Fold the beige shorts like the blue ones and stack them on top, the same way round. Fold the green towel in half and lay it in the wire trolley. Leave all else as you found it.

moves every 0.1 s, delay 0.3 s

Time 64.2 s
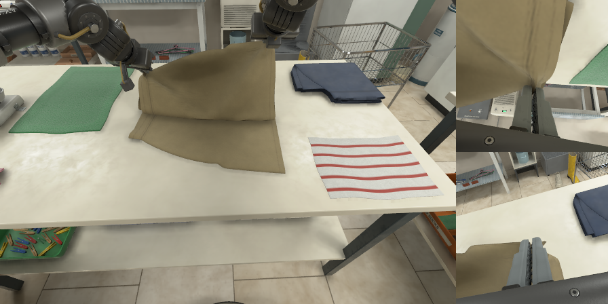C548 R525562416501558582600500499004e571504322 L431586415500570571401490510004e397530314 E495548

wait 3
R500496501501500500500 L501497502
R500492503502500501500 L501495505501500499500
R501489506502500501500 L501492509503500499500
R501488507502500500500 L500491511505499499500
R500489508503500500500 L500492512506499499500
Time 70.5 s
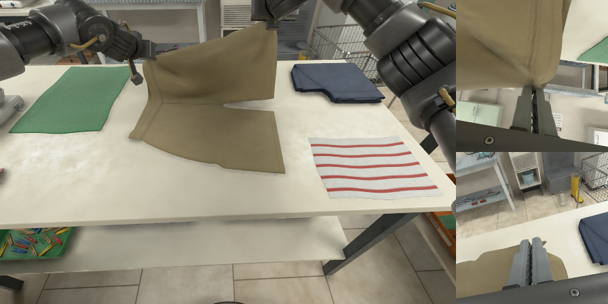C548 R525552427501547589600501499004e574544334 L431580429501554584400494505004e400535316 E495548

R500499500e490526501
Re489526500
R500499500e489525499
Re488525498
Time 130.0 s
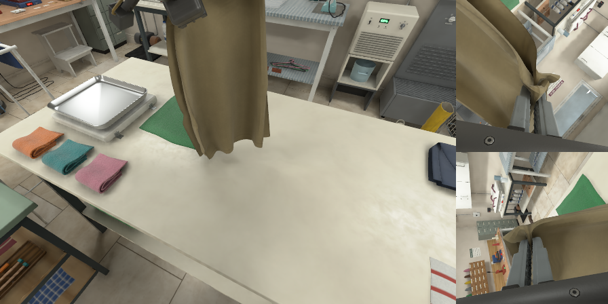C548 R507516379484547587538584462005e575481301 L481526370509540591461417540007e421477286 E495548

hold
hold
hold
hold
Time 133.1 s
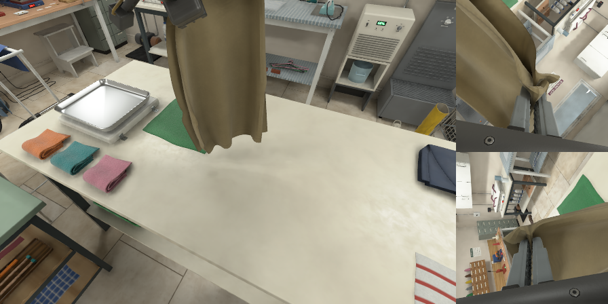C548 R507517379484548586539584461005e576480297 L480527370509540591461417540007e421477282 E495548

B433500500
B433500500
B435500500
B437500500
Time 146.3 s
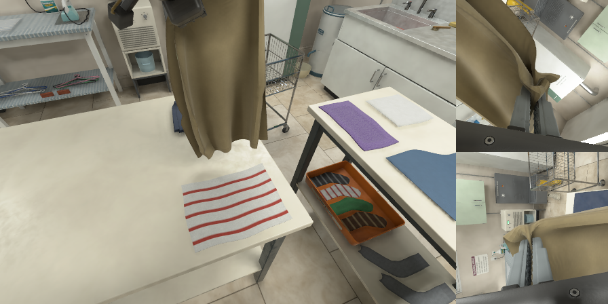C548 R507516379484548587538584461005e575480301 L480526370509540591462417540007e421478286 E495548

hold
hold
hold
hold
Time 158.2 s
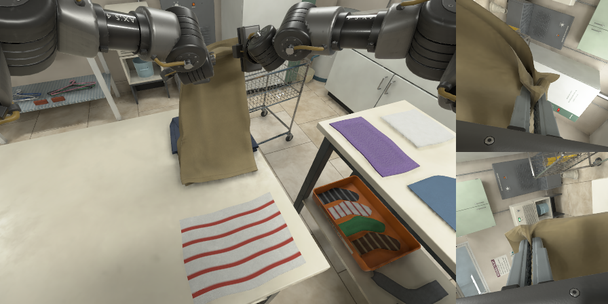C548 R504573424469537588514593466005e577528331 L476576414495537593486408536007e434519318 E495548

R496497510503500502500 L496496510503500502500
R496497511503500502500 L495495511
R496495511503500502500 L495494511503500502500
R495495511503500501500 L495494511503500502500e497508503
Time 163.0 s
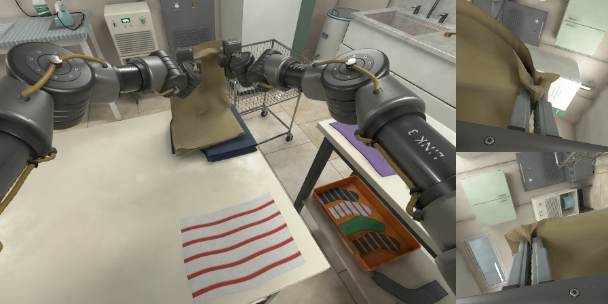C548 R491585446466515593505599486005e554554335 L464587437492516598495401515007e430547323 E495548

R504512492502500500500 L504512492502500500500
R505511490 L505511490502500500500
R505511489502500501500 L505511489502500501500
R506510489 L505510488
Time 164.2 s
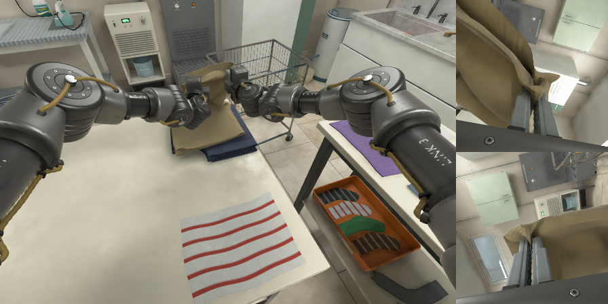C548 R497599435466510594503599490005e566560335 L469601426492510599496401510007e429553324 E495548

R505510488501500501500 L505509487
R505510488 L505509488
R505510488e511511497 L505509488500500501500
R505509489500500501500 L505509488
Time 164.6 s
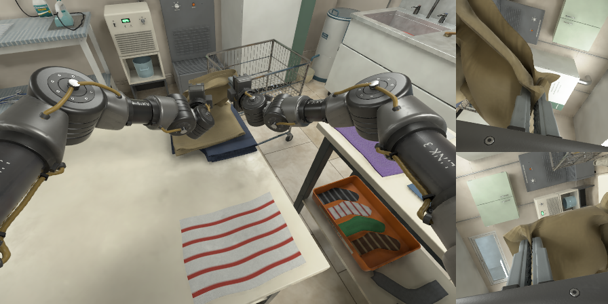C548 R499603430466509594502600491005e570563334 L471605421491509599498400509007e430555324 E495548

R505510489 L505510489e504503500
R505510489 L505510489e505503500
R505511489e508513497 L505511489500500501500
R505512489e509517496 L504511489
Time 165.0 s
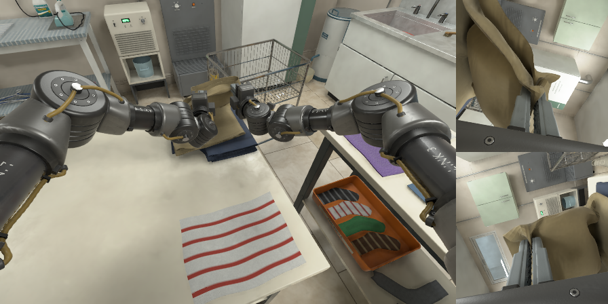C548 R502607425466508594501600491005e574566334 L474609416491509599498400509007e430556323 E495548

R504512489500500501500 L504511490
R504512490 L504511490
R504512490 L504512490500500501500
R504513490 L504513490
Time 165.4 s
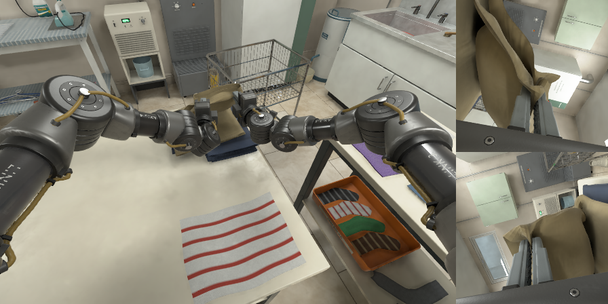C548 R504613420466508594500600491005e578572332 L476614411491509599499400509007e432559323 E495548

R504512491500500501500e505513496 L504512490
R504511492e506515495 L503510491
R503509493e504513496 L503509493
R502507494 L502507495
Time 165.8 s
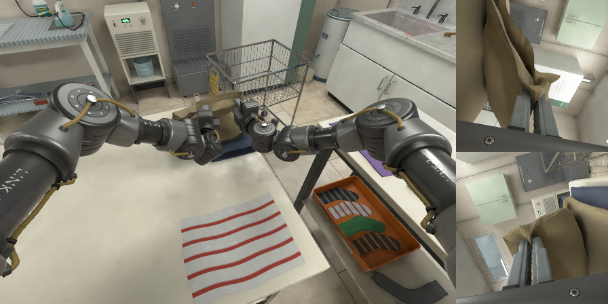C548 R505618417466508594500600491005e579575331 L477620407491510599500400510007e433562323 E495548

R501504496 L501505496
R500502498
hold
R500500500
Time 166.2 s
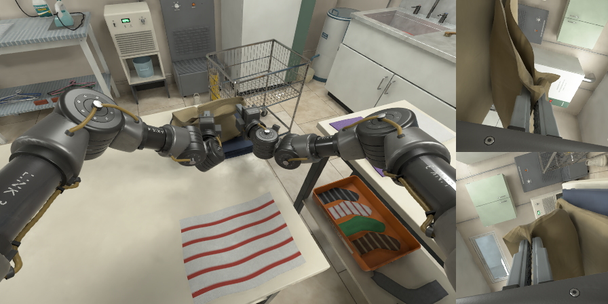C548 R506621414466508594499600491005e580579330 L478622405491510599500400510007e434564323 E495548

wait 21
R501501498 L500501497500500501500
R502503496500501501500 L501502495500500502500
R503505493 L502504492
R503505491 L503504491500500501500
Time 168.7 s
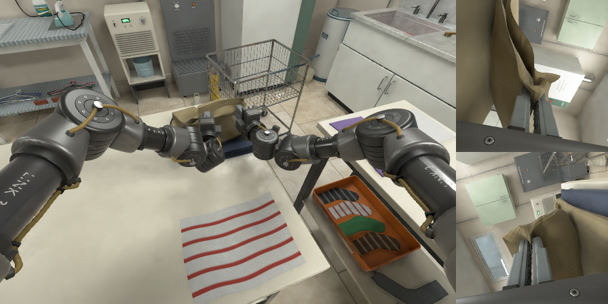C548 R506621414466508594499600491005e580579330 L478623405491510599500400510007e434564323 E495548

R504505490 L503505490
R504504491500500501500 L503504490500500501500
R504505491 L503504490
R504505490e505509496 L503504490499500501500
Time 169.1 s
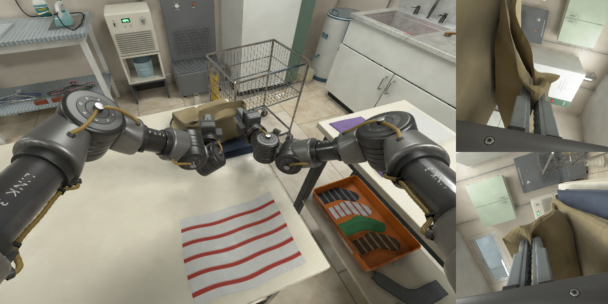C548 R507624411466508594498600491005e582581329 L479624402491510599502401510007e434565323 E495548

R503505490500501501500e506511494 L503504490
R503503490500501502500e505510495 L503503490500500501500
R503503492e504507496 L503502491500500502500
R503502494 L502501493
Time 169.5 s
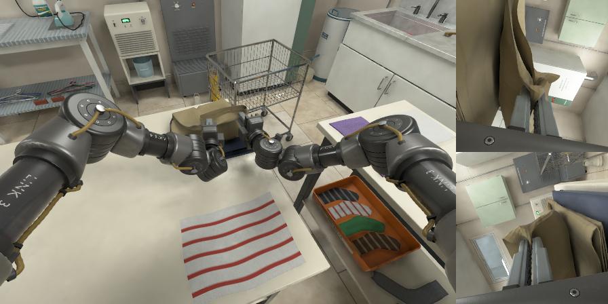C548 R509626407466508594498599490005e584584327 L481626398491511599503401511007e434566322 E495548

R502500497
hold
R500500500
hold
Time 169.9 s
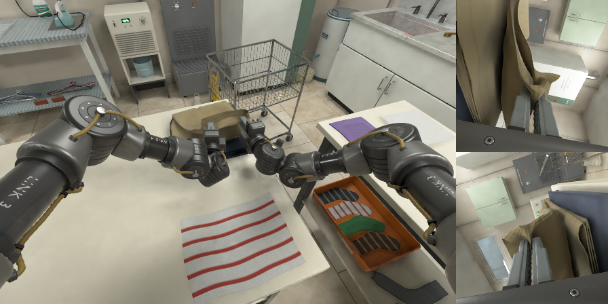C548 R510627404467508594496599490005e585586326 L482627395491511599504401511007e434567322 E495548

hold
hold
hold
R500500499500500500534 L500500499500500500531
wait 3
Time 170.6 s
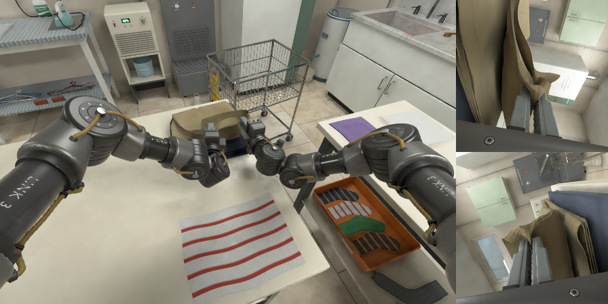C548 R510627404467508594496599490004e585586326 L482627395491511599504401511007e434567322 E495548

hold
hold
R501499497499500500500 L500499496499500500500
R503499490497500499500 L502499490497500499500
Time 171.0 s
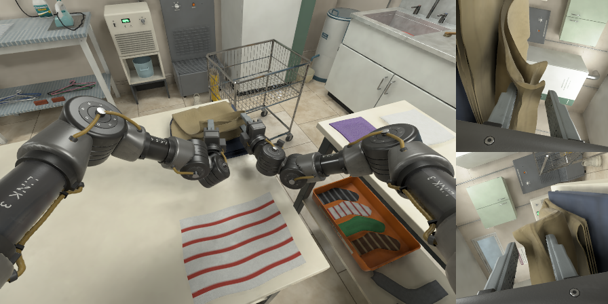C548 R510627404467508594496599490039e585586326 L482627395491511599504401511038e434567322 E495548

R506498484495500499500 L503498483495500498500
R507497479494500498500 L504498477494500497500
R508494477494500498500 L505496475494500497500
R508493476493500497500e520484498 L505494475493500498500
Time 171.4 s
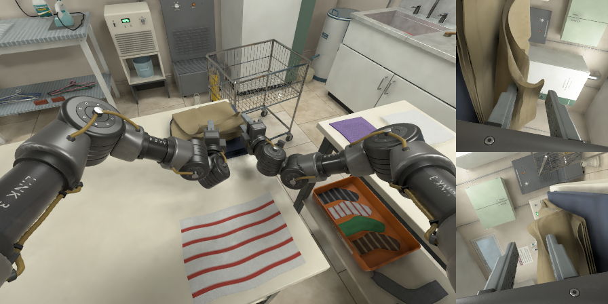C548 R510627403467510594497599488038e587585326 L482627393491513599504401513038e433567322 E495548

R508492478493499497500e518483499 L505491477494500498500
R507489482495499498500e517483498 L504489480495500498500
R506486485496500499500 L503486485496500498500
R504484489497500499500 L502485489497500499500
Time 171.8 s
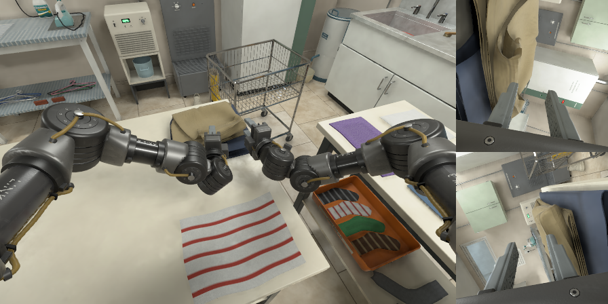C548 R514625394467519592499598479038e594580325 L484626383492522597500402522038e425571321 E495548

R502487494498500499500 L501487493
hold
R500499499 L500498500500500500500
hold
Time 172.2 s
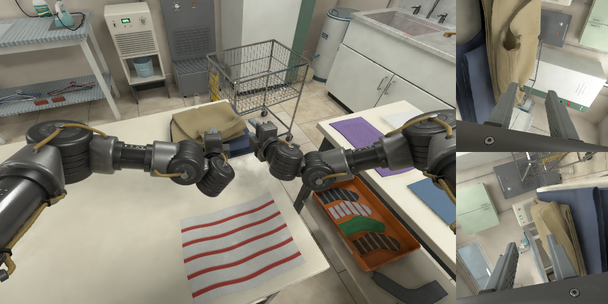C548 R516619387467526591502596473038e601573324 L485620376492529595498404529038e417579319 E495548

hold
hold
hold
B500500503
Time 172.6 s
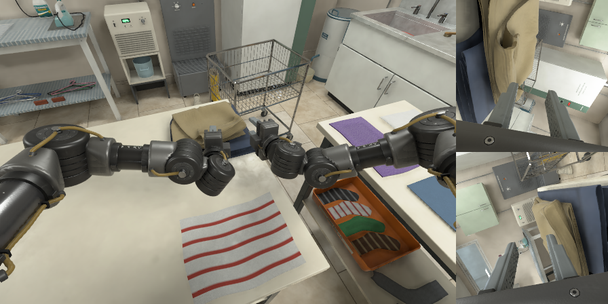C548 R516619387467527591502596473038e601573324 L485619376492529595498404529038e417579318 E495548

B500500512
B500500526
R498500500 L498500500 B500500540
L497500500 B500500552
R497499500 L497500500 B500500562
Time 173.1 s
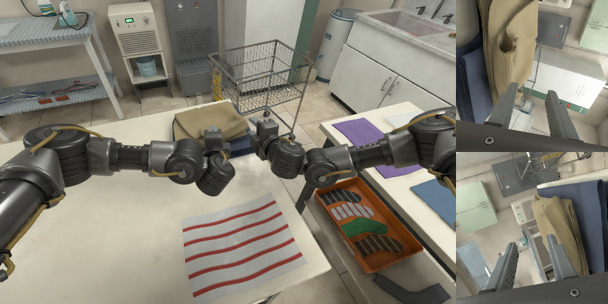C548 R516619387467527591502596473038e601573324 L485619376492529595498404529038e416579319 E495548

R498499500 B500500569
L499499499 B500500574
R499500500 B500500576
B500500574
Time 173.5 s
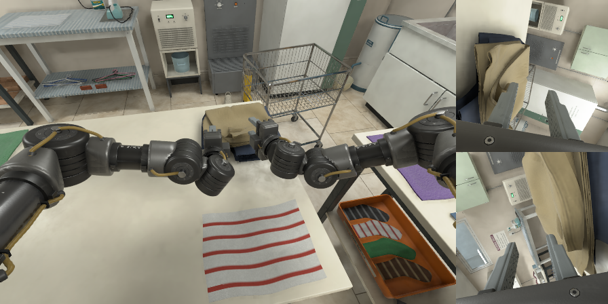C548 R516619387467527591502596473038e604573321 L485619376492529595498404529038e420579320 E495548

B500500573
B500500567
B500500558
B500500548
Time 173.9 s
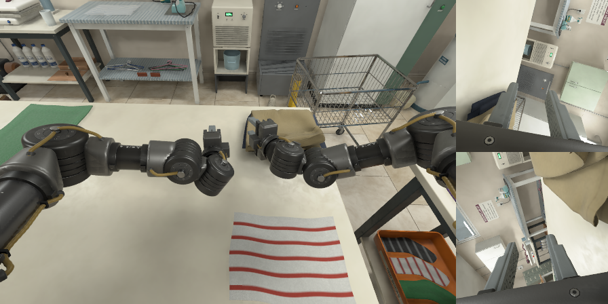C548 R516619387467527591502596473038e601573324 L485619376492529595498404529038e417579318 E495548

R502499499 B500500536
L502500500 B500500523
R503500500
R503500500 L503500500
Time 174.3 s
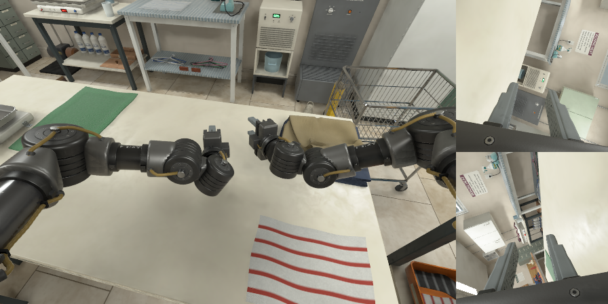C548 R516619387467527591502596473038e601573324 L485619376492529595498404529038e417579318 E495548

hold
hold
hold
hold
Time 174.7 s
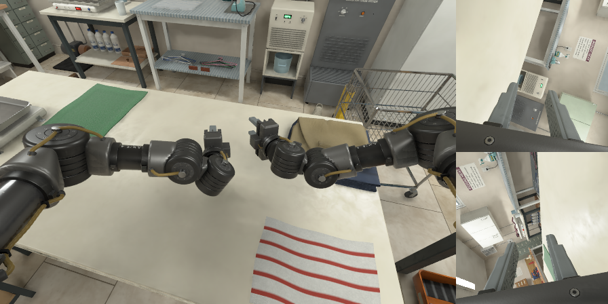C548 R516619387467527591502596473038e601573324 L486619376492529595498404529038e417579319 E495548

R500499500499499499500
R501497500498498497504
R502496500497497495500
R503495499496496494508
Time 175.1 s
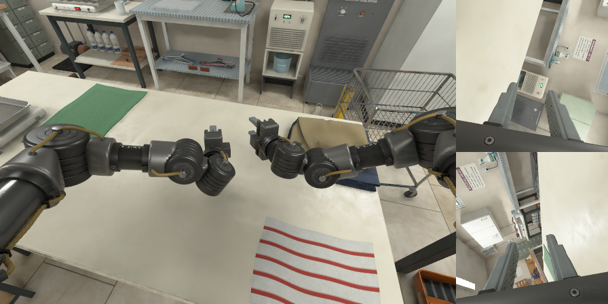C548 R516619387467527591503596472038e602573324 L486619376492529595498404529038e417579319 E495548

R506495500495495493500
R510494501494494491506
R517494502493493489500
R524494502492492488505
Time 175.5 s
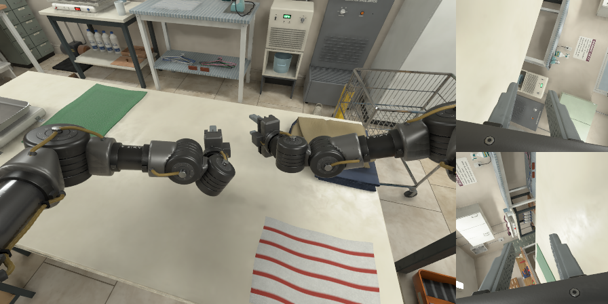C548 R518617387465534587512594468046e606567323 L486619376492529595498404529038e417579319 E495548

R530496503491492488500
R534497504491492488506e517468491
R538498505491492487500
R541499505492492487505
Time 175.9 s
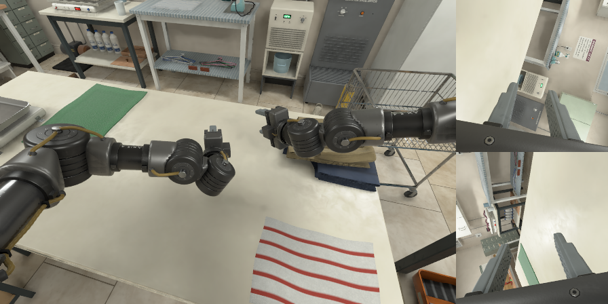C548 R526615388462548579530587461057e613555320 L486619376492529595498404529038e417579319 E495548

R544501506492492488500
R545501507492492488506
R548502507492492487500
R548503507492492487505e507485492
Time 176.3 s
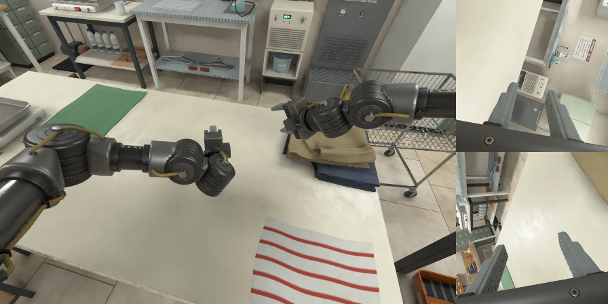C548 R541614390463562570547577457068e619547317 L486619376492529595498404529038e417579319 E495548

R549505507491492488500e504485494
R548505507491492488506
R548506506492492488500
R548507506492492487505
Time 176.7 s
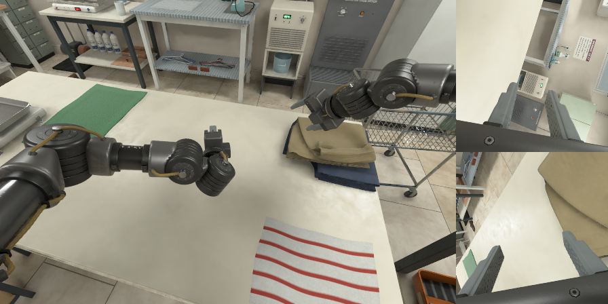C548 R562616393469576556566560455079e624540311 L485619376492529595498404529038e417579319 E495548

R546508506492493487500
R543508506492492487506
R539510505492492488500e487502511
R537511505492492488505e484504513
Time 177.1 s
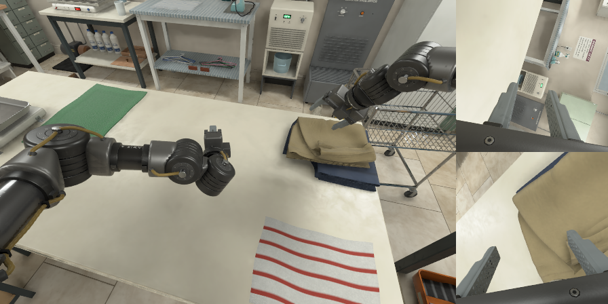C548 R582618396477587544580542458090e622537312 L485619376492529595498404529038e417579319 E495548

R533512504492493488500e481506515
R529512503493493487504e478507517
R522511502493493488500e478509516
R516511501493493490503e480511514
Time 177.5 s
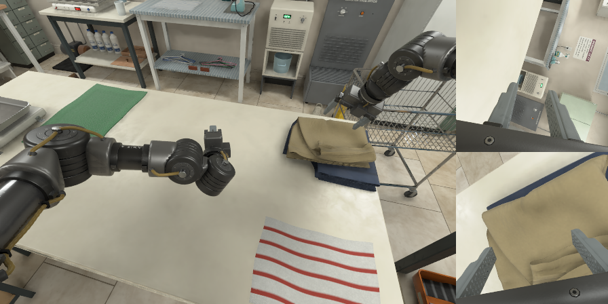C548 R596622398487593533589526463101e618537315 L486619376492529595498404529038e417579319 E495548

R511509500494494491500e481512513
R507508499495496493500e482508511
R504507499497497494500
R502504500498498496500
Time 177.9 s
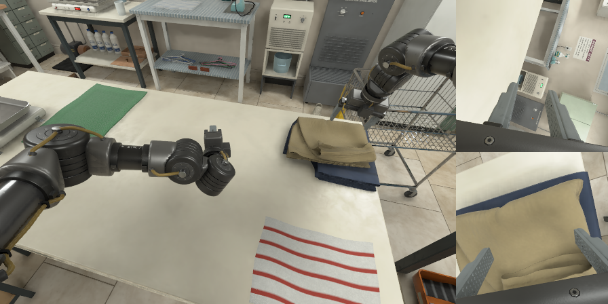C548 R605627398498597523595509471108e610541322 L486619376492529595498404529038e417579318 E495548

R500502500
hold
R501500499500500499500
hold
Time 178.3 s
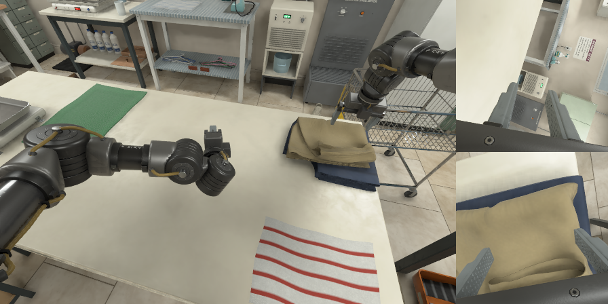C548 R606629398504598519597501475108e603544325 L486619376492529595498404529038e417579319 E495548

hold
R499502500
R498505500500499500500
R498508501
R498510501
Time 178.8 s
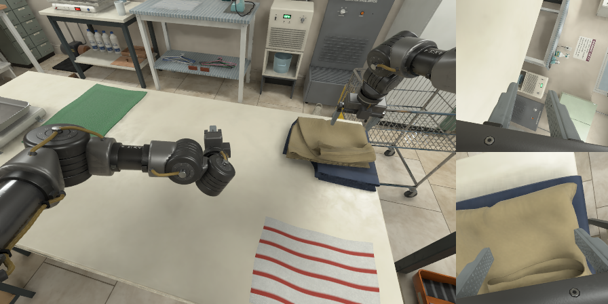C548 R606629398505598519597500475108e603544325 L485619376492529595498404529038e417579319 E495548

R498512500
R497513500
R497513500
R498512499
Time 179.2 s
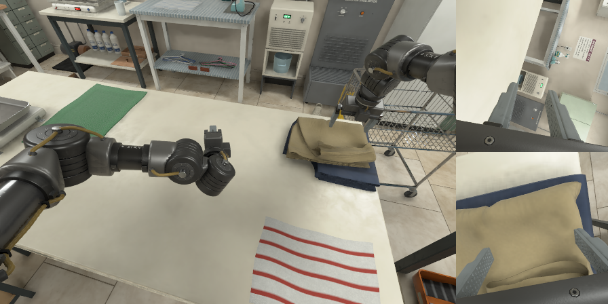C548 R605633398505598519597500475108e603546326 L485619376492529595498404529038e417579319 E495548

R498512498
R498512497
R497511495
R496509492
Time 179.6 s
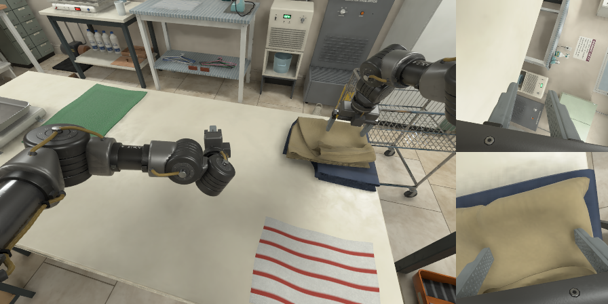C548 R605638398505598519597500476108e602549326 L485619376492529595498404529038e417579318 E495548

R496506489
R496504487
R496502486
R496501486
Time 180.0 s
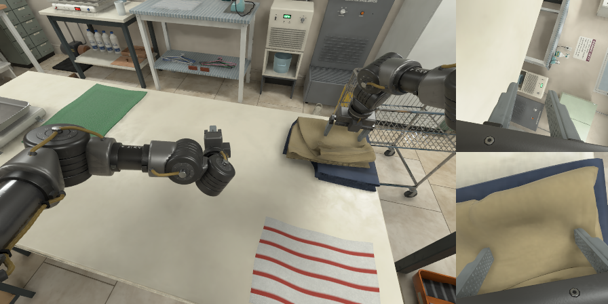C548 R603642396505598519597500476108e605551325 L485619376492529595498404529038e417579318 E495548

R496501485
R496501485
R496501485
R497501486
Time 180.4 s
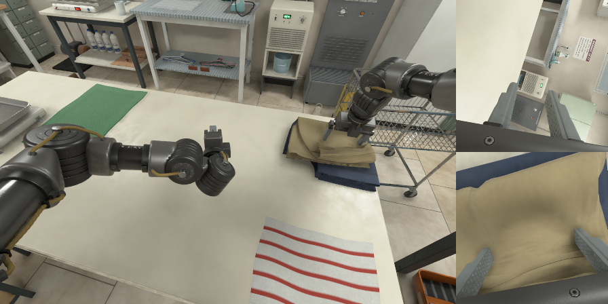C548 R602643391505598519597500475108e611549322 L485619376492529595498404529038e417579319 E495548

R497501487
R498501488
R498501490
R499501493
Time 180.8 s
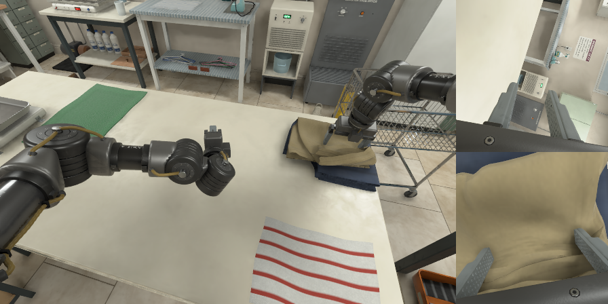C548 R600643386505598519597500476108e614548320 L486619376492529595498404529038e417579319 E495548

R500501496
hold
hold
hold
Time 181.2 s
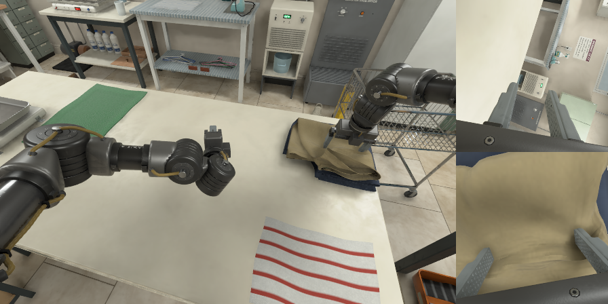C548 R599643382505598519597500476108e617548318 L486619376492529595498404529038e417579319 E495548

hold
hold
hold
hold
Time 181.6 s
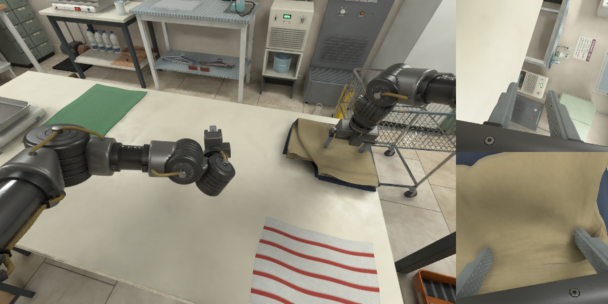C548 R599643382505598519597500476108e617548318 L486619376492529595498404529038e417579319 E495548

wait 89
R500500499
R500499499 L500500500500501502500
R500497499 L500500500499503504500
R500495499 L499499500498504506500
R500492499 L498499500498505507500
R500490500 L498499500498507510500
R499489500 L497499501497508512500
R499488500 L496499501496509514500
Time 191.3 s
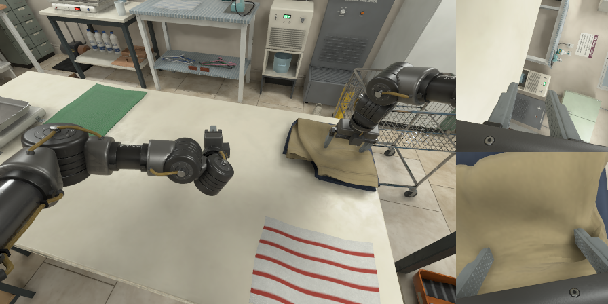C548 R599641382505598519597500476108e617547317 L485619376494530595505405530038e416578318 E495548

R498486500 L496500501496510515500
R498485500500499500500 L496500501497511516500
R498485500499498500500 L496500501496511516500
R497485500499495500500 L497500500496511516500
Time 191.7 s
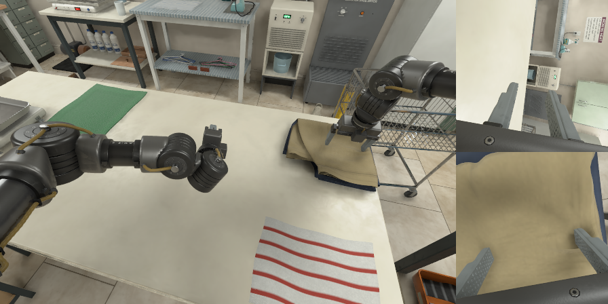C548 R599637382505598519597500475108e618544317 L484619377500534594525409533038e412577318 E495548

R496486500499492500500 L497500500496511515500
R496487500499490499500 L496499501497511515500
R496487500499490499500 L496499501496510515500
R495488499499490499500 L496500500496510515500
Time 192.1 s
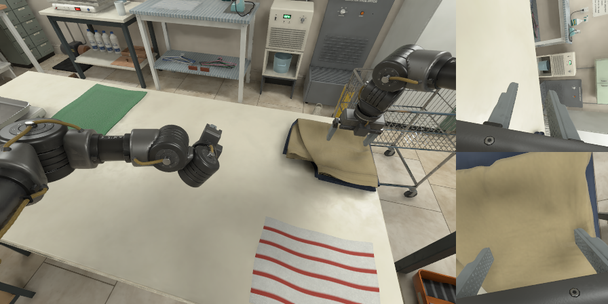C548 R598632382504598518598500479108e617542317 L483619377505539592547418532038e409575318 E495548

R495488499499491500500 L496501500496511515503
R494489499499491500500 L496499501497511516500
R494490500499490499500 L495500501496511515500
R493490500499490499500 L495500500496511515500
